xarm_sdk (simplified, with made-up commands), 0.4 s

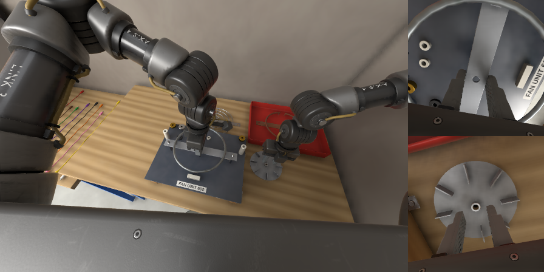R 381 -263 46, 0 0 -100, -18 -98 0, 32. L 374 33 141, 0 0 -100, -98 19 0, 30. Base. Head 3 55. Camera 123 3 582, 57 3 -82, 5 -100 0
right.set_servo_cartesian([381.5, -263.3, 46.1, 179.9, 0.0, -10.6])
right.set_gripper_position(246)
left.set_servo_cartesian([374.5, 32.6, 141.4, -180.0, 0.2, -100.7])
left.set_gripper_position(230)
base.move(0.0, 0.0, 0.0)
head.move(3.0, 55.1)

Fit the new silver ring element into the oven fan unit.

right.set_servo_cartesian([381.2, -263.1, 46.2, 179.9, 0.0, -10.6])
right.set_gripper_position(241)
left.set_servo_cartesian([374.6, 32.4, 130.5, -179.9, 0.2, -100.7])
left.set_gripper_position(0)
